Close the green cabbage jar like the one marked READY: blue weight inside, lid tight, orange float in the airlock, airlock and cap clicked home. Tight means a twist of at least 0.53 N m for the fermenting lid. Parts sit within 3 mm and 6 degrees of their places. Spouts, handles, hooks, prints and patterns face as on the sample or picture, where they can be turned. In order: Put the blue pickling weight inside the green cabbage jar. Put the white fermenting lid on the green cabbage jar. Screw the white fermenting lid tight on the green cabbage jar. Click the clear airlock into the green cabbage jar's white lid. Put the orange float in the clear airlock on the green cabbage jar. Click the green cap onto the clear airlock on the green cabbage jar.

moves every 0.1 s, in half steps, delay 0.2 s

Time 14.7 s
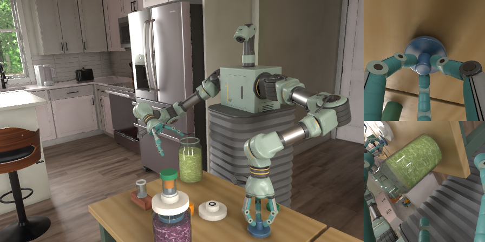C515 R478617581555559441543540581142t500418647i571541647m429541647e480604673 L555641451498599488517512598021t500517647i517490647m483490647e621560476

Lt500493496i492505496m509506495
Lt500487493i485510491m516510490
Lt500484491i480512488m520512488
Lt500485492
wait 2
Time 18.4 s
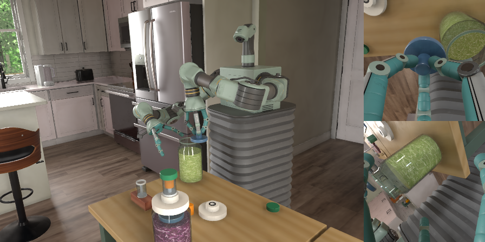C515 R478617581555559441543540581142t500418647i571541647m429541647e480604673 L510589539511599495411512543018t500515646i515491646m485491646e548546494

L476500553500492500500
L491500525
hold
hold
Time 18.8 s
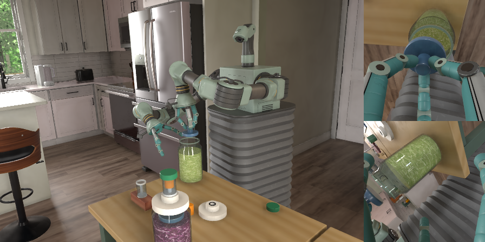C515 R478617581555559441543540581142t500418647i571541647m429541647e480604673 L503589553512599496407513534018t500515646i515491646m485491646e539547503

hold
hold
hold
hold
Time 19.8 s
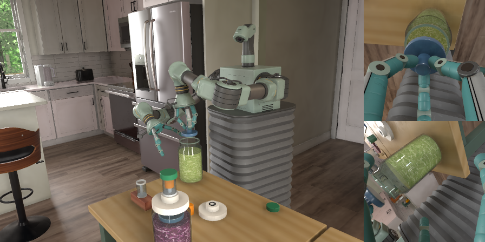C515 R478617581555559441543540581142t500418647i571541647m429541647e480604673 L503589553512599496407513534018t500515646i515491646m485491646e539547502

hold
L500508500498500504500
L500520500500500506500
L503534500500500506500
L503544500
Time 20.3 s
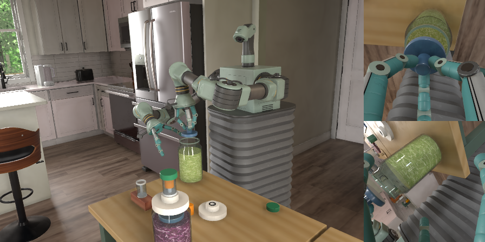C515 R478617581555559441543540581142t500418647i571541647m429541647e480604673 L503591553510599495407511534018t500515646i515491646m485491646e539548502

L503550500
L503550500
L503542500
L503532500t500486493i480510488m520511488
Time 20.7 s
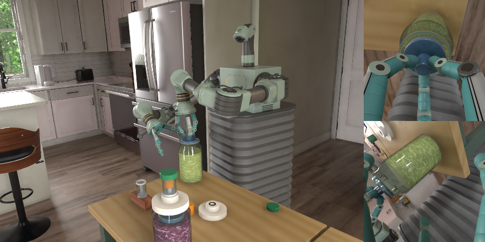C515 R478617581555559441543540581142t500418647i571541647m429541647e480604673 L503600553509599496406510534018t500515646i515491646m485491646e540555501

L503524500
L503516500
L503508500
hold
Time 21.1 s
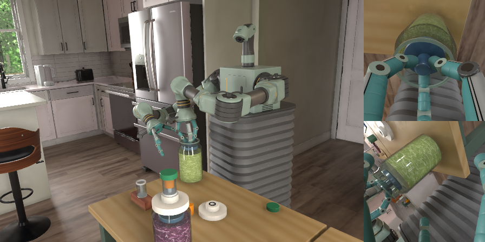C515 R478617581555559441543540581142t500418647i571541647m429541647e480604673 L503606553509599496406510534018t500515646i515490646m485491646e540559501

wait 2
L503498500t500493497i490506495m510505495
Lt500499500i499500500m501500500
Lt500501500i501499500m499499500
Lt500502500i502499500m498499500
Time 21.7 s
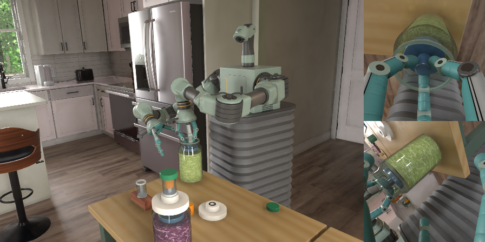C515 R478617581555559441543540581142t500418647i571541647m429541647e480604673 L503607553509599496406510534019t500515646i516490646m484490646e540560501

Lt500503499i502499499m497499499
hold
hold
Li499500500m498499501
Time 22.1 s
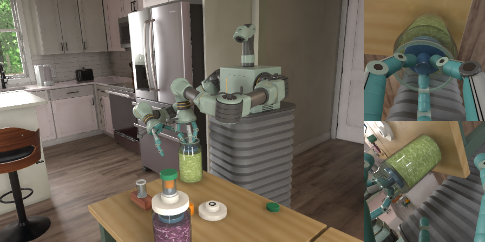C515 R478617581555559441543540581142t500418647i571541647m429541647e480604673 L503606553509599496406510534024t500518646i518489646m483490645e540559501

L501492501m497498501
L501478501
L503466500t500501500
L509458497t500502501i501500501m501501501
L522460485498498504500t500503501
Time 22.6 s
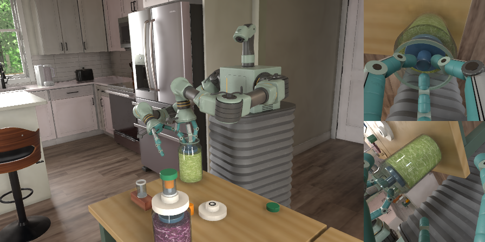C515 R478617581555559441543540581142t500418647i571541647m429541647e480604673 L503604553509599496406510534026t500519646i518489646m480488646e540557501

L542466463497494508500
L558474442494486517500i501500500m500501500
L567482428491480525500m499500500
L566490421491476531500
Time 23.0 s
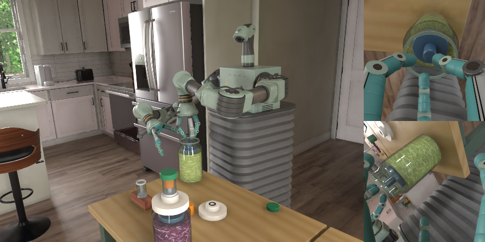C515 R478617581555559441543540581142t500418647i571541647m429541647e480604673 L507598549506600495405507532028t500522647i519489646m481489647e546553495

L561496417491472534500
L555504409492470532500t500508500i507496500m493496500
R501498501 L551512399495468530500t500517500i514492500m486492500
L542524391499466525500t500523500i520488500m480488500
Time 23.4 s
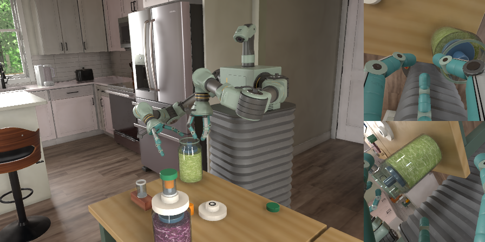C515 R478617581555559441543540581142t500418647i571541647m429541647e480604673 L518597534488599489402490516029t500523647i519489646m480489647e566555483

L534534382504464521500t500525500i523487500m477487500
L523544382508464514500t500526500i524486500m476486500
L511554381511464506500t500521500i520488500m480488500
L500564390514464498500m488493499
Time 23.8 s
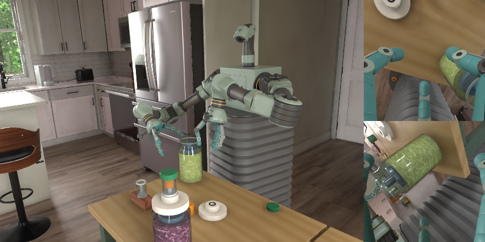C515 R478617581555559441543540581142t500418647i571541647m429541647e480604673 L525601514475596485403474495083t500551647i542475647m457476647e592561476

L491572398517464489500
L484576410519466482500
L482578423519468479500i501500500
L480582439518470478500
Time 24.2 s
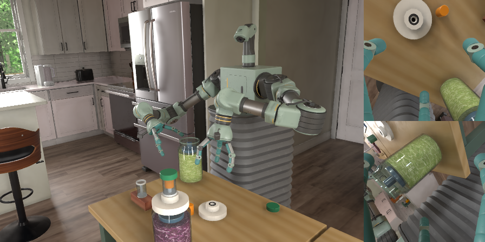C515 R478617581555559441543540581142t500418647i571541647m429541647e480604673 L525614494481598489407479471118t500567647i558466647m442467647e601567476

L483590453515474478500
L487582469510480482500
L492564483506488489500
L497538494
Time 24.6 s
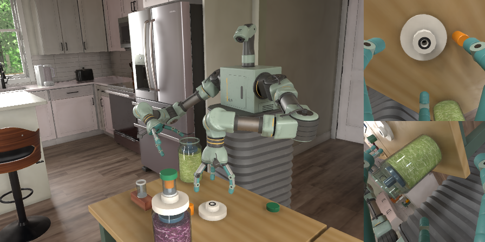C515 R478617581555559441543540581142t500418647i571541647m429541647e480604673 L522630482497600499412497453119t500567647i559466647m442466647e593573478

hold
hold
hold
hold
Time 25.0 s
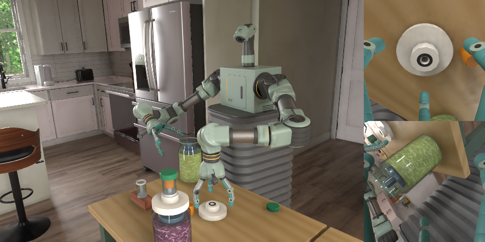C515 R478617581555559441543540581142t500418647i571541647m429541647e480604673 L521637481500600501414500450119t500567647i559466647m442466647e592575478

L501498501
hold
hold
L500496503
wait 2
L500508503
L500520503
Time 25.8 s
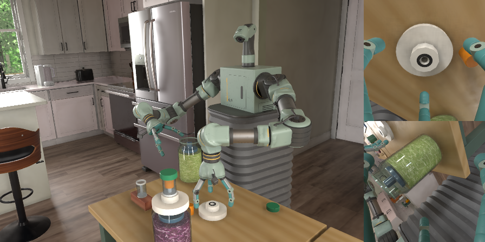C515 R478617581555559441543540581142t500418647i571541647m429541647e480604673 L521637481500600500414500450119t500567647i559466647m442466647e592575478

L501538504
L501546504t500496500i497502500m504502500
L500542503t500495500
L500530503i496502500m504502500
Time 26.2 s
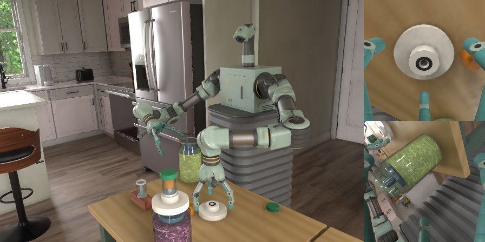C515 R478617581555559441543540581142t500418647i571541647m429541647e480604673 L521642481500600501414500450119t500567647i558466647m442466647e591578479

L501514501i496502500m504502500
Lt500499500i496502500m504503500
Lt500498500i496502500m504503500
Lt500497500i496502500m504503500
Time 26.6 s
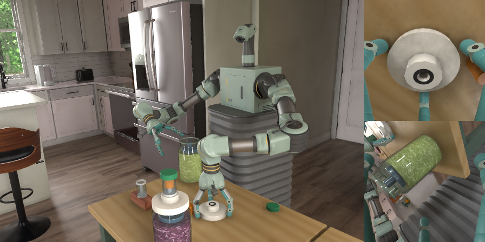C515 R478617581555559441543540581142t500418647i571541647m429541647e480604673 L521648481500600501414500450108t500563647i554469647m447469647e591581480

Lt500497500i496502500m505502500
Lt500497500i496503500m505502500
Lt500497500i496503500m505502500
Lt500496500i501500500m500499500
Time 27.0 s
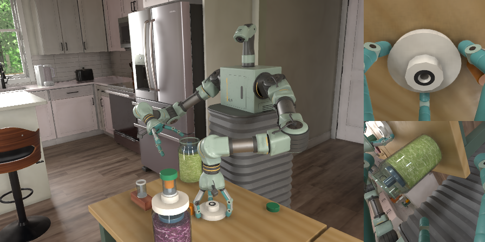C515 R478617581555559441543540581142t500418647i571541647m429541647e480604673 L521648481500600500414500450100t500560647i550471647m451472646e591581480

Lt500494500i491505500m509505500
Lt500480498i473515496m527515495
Lt500467494i457524487m542525486
Lt500463492i454526484m545526483
Lt500464493
L500496503
L500494503
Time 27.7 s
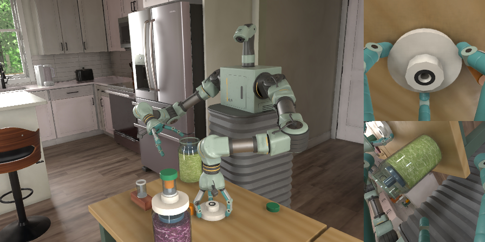C515 R478617581555559441543540581142t500418647i571541647m429541647e480604673 L521648481500600500414500450093t500556647i548472646m454473646e591581480

hold
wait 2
L503484503
L503468506
L508442517499498499500
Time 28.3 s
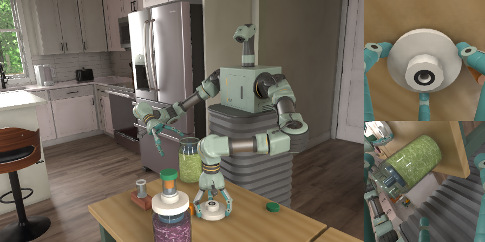C515 R478617581555559441543540581142t500418647i571541647m429541647e480604673 L521647481500600500414500450093t500556647i548472646m454473646e591580480

L513420534499494499500
L517402550500490500500
L520396564500486500500
L518398574500484500500
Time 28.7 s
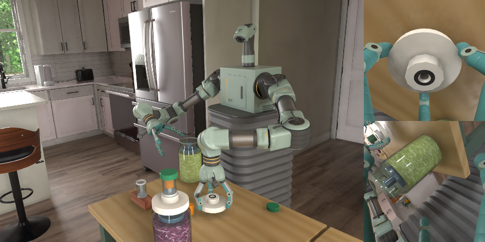C515 R478617581555559441543540581142t500418647i571541647m429541647e480604673 L522637485500600500415500448093t500556647i548472646m454473646e593574478

L516402581501484499500
L511408587501482499500
L506412591501482499500
L499416595500482500500
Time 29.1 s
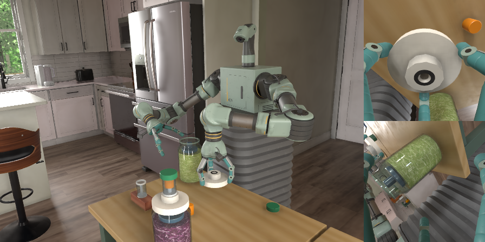C515 R478617581555559441543540581142t500418647i571541647m429541647e480604673 L525619498500600500420500440093t500556647i548472646m454473646e591568477

L493420597500484500500
L486428604501484499500
L478436607501484499500e402468527
L469446610501482499500e397462534
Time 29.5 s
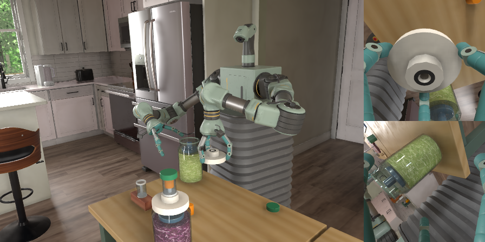C515 R478617581555559441543540581142t500418647i571541647m429541647e480604673 L524604515499600500427499431093t500556647i548472646m454473646e580563479

L461456609500482500500e393460544
L451468608500482500500e387478555
Re499502496 L442486605500484500500e390488564
L437504596501486499500e402500563
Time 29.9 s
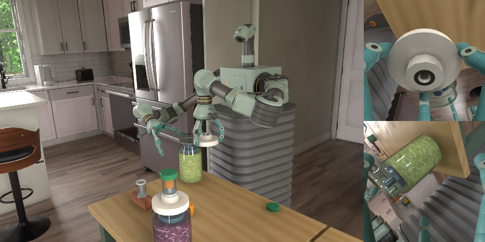C515 R478617581555559441543540581142t500418647i571541647m429541647e480604673 L518595534500600500436500424093t500556647i548472646m454473646e560556486

L436510580501490501500e418498562
L453524555500494500500
L471522533
L488514514501498501500
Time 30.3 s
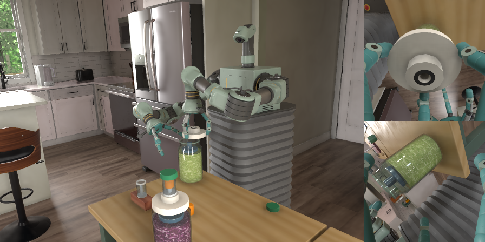C515 R478617581555559441543540581142t500418647i571541647m429541647e480604673 L506596551501600500442500419093t500556647i548472646m454473646e545556497

Lm545524483
hold
hold
hold
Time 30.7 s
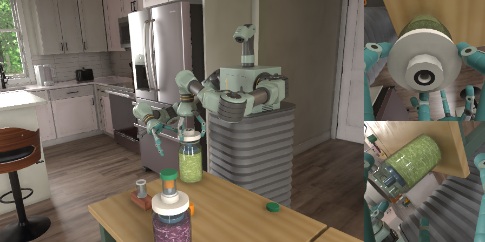C515 R478617581555559441543540581142t500418647i571541647m429541647e480604673 L504599554500600500443500418093t500556647i548472646m454473646e543558499

hold
hold
L504498499
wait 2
L503498500
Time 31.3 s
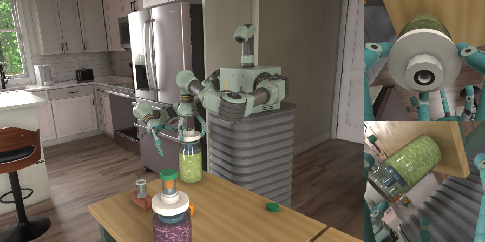C515 R478617581555559441543540581142t500418647i571541647m429541647e480604673 L504599553500600500443500418093t500556647i548472646m455473646e543558498

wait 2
L501506499
L501514499
L501520499
L503520500
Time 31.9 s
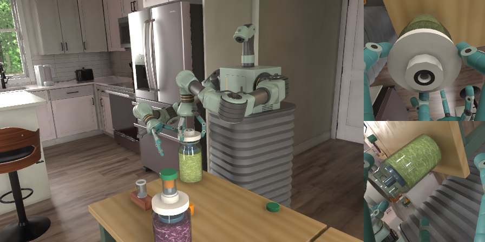C515 R478617581555559441543540581142t500418647i571541647m429541647e480604673 L504600553500600500443500418093t500556647i548472646m455473646e543559498

L503516500
L501512501500504500500
L501506501500524500500
L503502500500550500500
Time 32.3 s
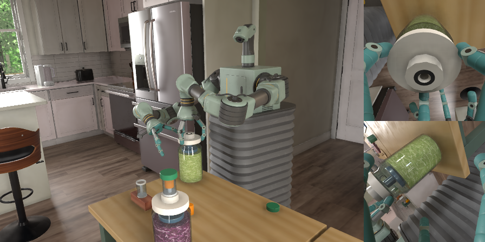C515 R478617581555559441543540581142t500418647i571541647m429541647e480604673 L504603553500600500443500418093t500555647i548472646m455473646e544561498

L503502500500584500500
L503502500500608500500
L504502499500622500500
L504502499500624500500e501470499
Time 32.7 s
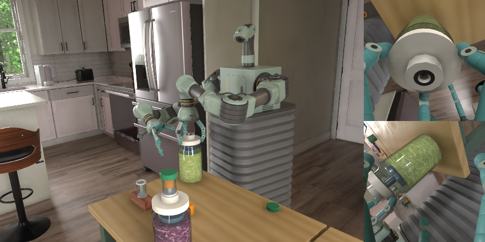C515 R478617581555559441543540581142t500418647i571541647m429541647e480604673 L504604553500600500418500442093t500555646i548472646m455473646e544557497

L504502499500626500500
L504502499500626500500
L504502499500628500500
L504502499500626500500
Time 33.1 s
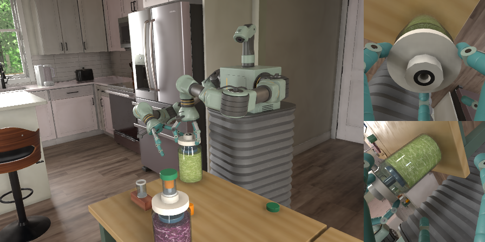C515 R478617581555559441543540581142t500418647i571541647m429541647e480604673 L504604553500600500401500516093t500555646i548472646m454473646e545551497

L504502499500626500500
L503502500500626500500
L503502500500628500500e500478503
L501502499500628500500
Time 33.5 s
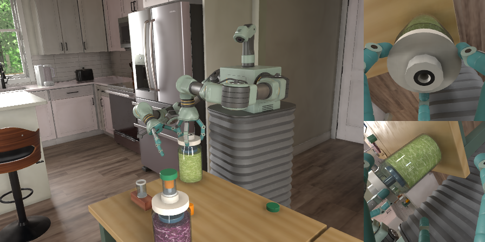C515 R478617581555559441543540581142t500418647i571541647m429541647e480604673 L504604553500600500441500581093t500555646i548472646m454473646e546545496

L501502499500626500500
L501502499500626500500
L503502500500626500500
L503502500500628500500
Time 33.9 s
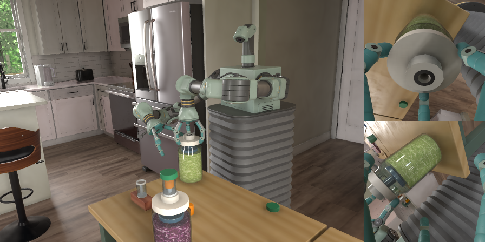C515 R478617581555559441543540581142t500418647i571541647m429541647e480604673 L504604553500600500515500599093t500555646i548472646m454473646e546540497

L503502500500628500500
L501502501501626499500
L501502501501626499500
L501502501500624500500
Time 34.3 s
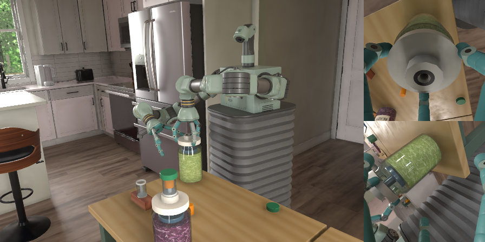C515 R478617581555559441543540581142t500418647i571541647m429541647e480604673 L504604552500600500581500559093t500555646i548472646m455473646e546535498

L503502500500608500500
L503502500500584500500
L503502500501550499500
L503502500501524499500
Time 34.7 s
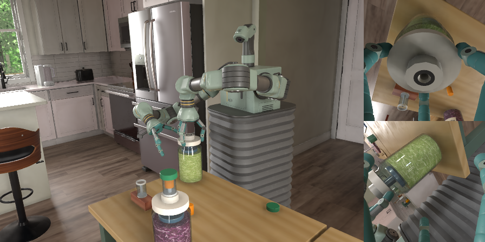C515 R478617581555559441543540581142t500418647i571541647m429541647e480604673 L503604553500600500600500492093t500555646i548472646m454473646e546531499

hold
hold
hold
L503498500500500500500
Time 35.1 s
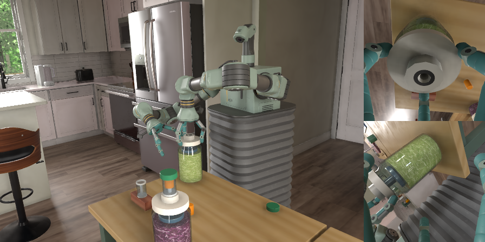C515 R478617581555559441543540581142t500418647i571541647m429541647e480604673 L503604553500600500597500476093t500555646i548472646m454473646e546531499

hold
hold
hold
L503498500500500500500
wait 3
Lt500475497i466519493m533518492
Lt500493500i490506500m510506500
Lt500501500i501500500m499500500
Lt500502500i502499500m498499500
Lt500502500i502499500m498499500
hold
Lt500504500i504498500m495497500
L501500501t500508500i507496500m491495500
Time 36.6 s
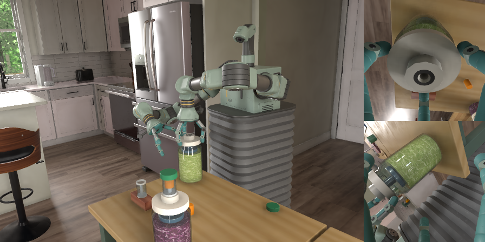C515 R478617581555559441543540581142t500418647i571541647m429541647e480604673 L503604553500600500597500476100t500559647i551470646m452471646e547531499

L501502501500496500500i505497500
L501502501500480500500
L503500500500454500500t500501500m498500500
L503498500500418500500
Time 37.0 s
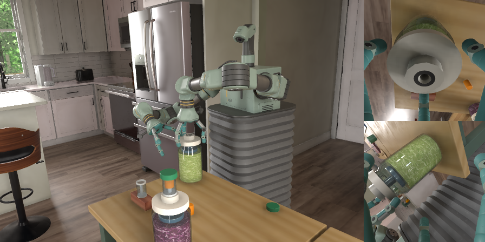C515 R478617581555559441543540581142t500418647i571541647m429541647e480604673 L503605553500600500598500480116t500566647i557467647m443467646e546531499

L504498499500390500500
L506498500500376500500
L504498502500372500500
L504498502500370500500
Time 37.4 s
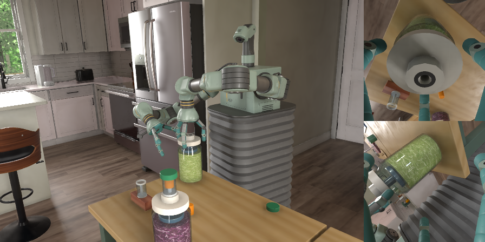C515 R478617581555559441543540581142t500418647i571541647m429541647e480604673 L503605553500600500595500530116t500566647i557467647m443467646e546533499

L501498501499370501500
L503498500499370501500
L504498502500370500500e497536494
L504498502500368500500
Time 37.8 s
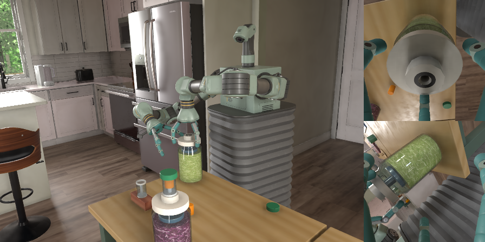C515 R478617581555559441543540581142t500418647i571541647m429541647e480604673 L504605553500600500535500594116t500566647i557467647m442467646e546538497

L504498502500368500500
L501498501499370501500
L501498501500370500500
L501496501500370500500
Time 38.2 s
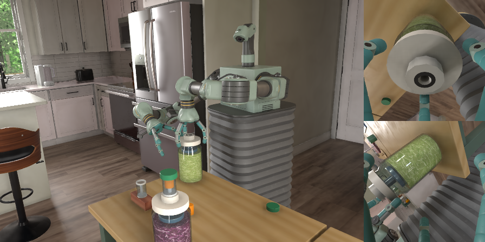C515 R478617581555559441543540581142t500418647i571541647m429541647e480604673 L504605553500600500454500589116t500566647i557467647m442467646e546544497

L503498503500370500500
L501498501500370500500
L501498501500370500500e493542504
L501498501500370500500
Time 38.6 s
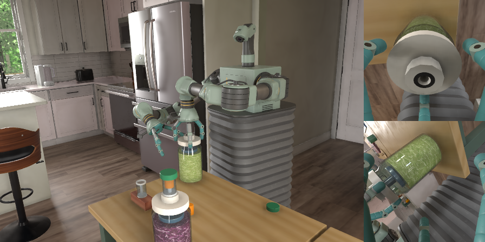C515 R478617581555559441543540581142t500418647i571541647m429541647e480604673 L504605553500600500404500528116t500566647i557467647m442467646e545550496

L501498501499374499500t500494500i496503500m505502500
L503498500499390499500
L503498500499414499500i496503500m505502500
L503498500499448501500i495502500m505503500
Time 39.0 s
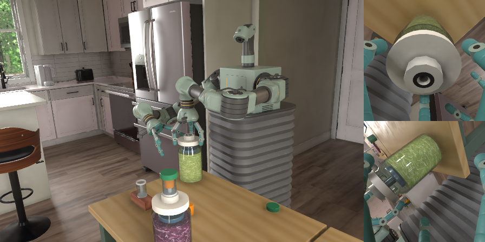C515 R478617581555559441543540581142t500418647i571541647m429541647e480604673 L503605553500600500412501452108t500562647i554469647m446469646e544556497

Lt500499500i495502500m505503500
Lt500498500i495502500m505503500
Lt500497500i500501500m505503500
Lt500496500m500501500
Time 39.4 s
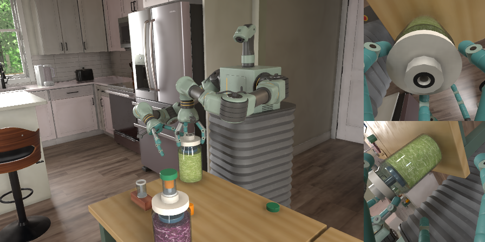C515 R478617581555559441543540581142t500418647i571541647m429541647e480604673 L504605553500600500426500433101t500560647i550471646m450471646e544558497

R504498499 L501496501500504500500t500496500
R510502490 L503496500500514500500t500501500i499500500m501501500
R522508479 L503498500500534500500t500487500i480511499m520511499
R535514467 L503498500500572500500t500472496i464521492m537520491
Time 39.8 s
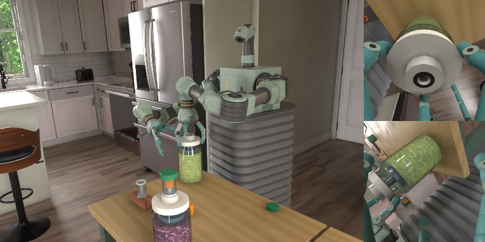C515 R478618581555559441543540581142t500418647i571541647m429541647e480605673 L503605553500600500424500435099t500557647i551471646m450472646e544558497

R544518456 L503498500500604500500t500463492i454527484m547526483
R548520452 L503498500500624500500m546525484e503470497
R548522449 L503498500500630500500i456527485
R548522452 L504498502501632499500
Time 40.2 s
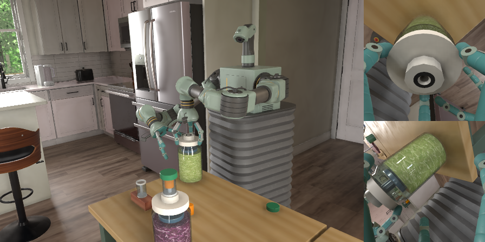C515 R485621573555559441543540581142t500418647i571541647m429541647e482608668 L503605553500600500401500485094t500555646i547472646m453473646e545553497

R548522452 L506498500500632500500
R546520456 L504498499500632500500
R542518460 L504498499500630500500
R535512467 L503498500501630499500
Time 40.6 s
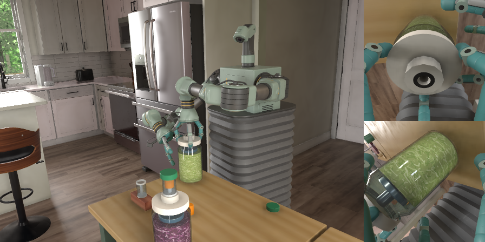C515 R493626564555559441543540581142t500418647i571541647m429541647e486613661 L504605553500600500422500563094t500555646i548472646m453472646e545546497

R525508474e515514472 L503498500501626499500e501480501
R519506482 L501498501500612500500
R514504486 L501498501500588500500
R510502493 L501496501500552500500
